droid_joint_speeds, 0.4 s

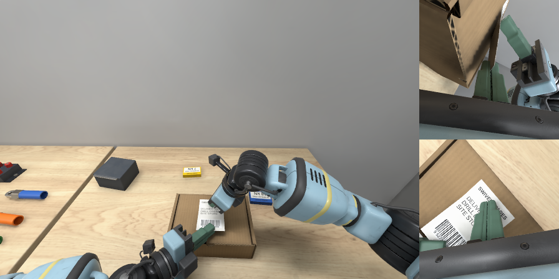R joints 85 26 -68 104 -118 76 12, 510 -13 97, 24 40 -88, 85 -52 0, 0. L joints 70 43 -89 129 -28 -40 1, 422 -1 102, 66 -72 -19, 27 -1 96, 0. Torso joints 439. Base. Camera 185 0 550, 83 0 -56, 0 -100 0

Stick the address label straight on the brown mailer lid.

[-0.02, 0.02, -0.01, 0.01, -0.02, -0.02, 0.00, 0.96, 0.03, 0.00, 0.00, 0.02, 0.04, -0.01, -0.02, 0.87, 0.000, 0.000, 0.000, 0.000]
